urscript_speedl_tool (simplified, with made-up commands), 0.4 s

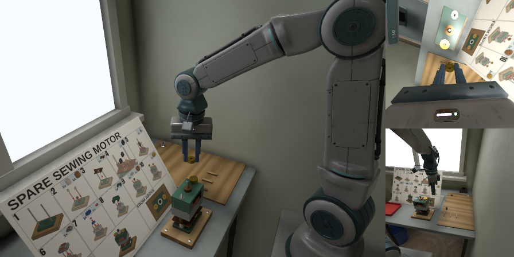R 2 439 622, 0 100 0, -100 0 2, 22. Base. Camera 626, 1 48 87, 100 -1 0

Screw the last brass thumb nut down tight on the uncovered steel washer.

speedl(in_tool([0.121, 0.094, -0.013, 0.00, -0.01, -1.40]), a=5)
rq_move(255)
set_base([0.000, 0.000, 0.000])
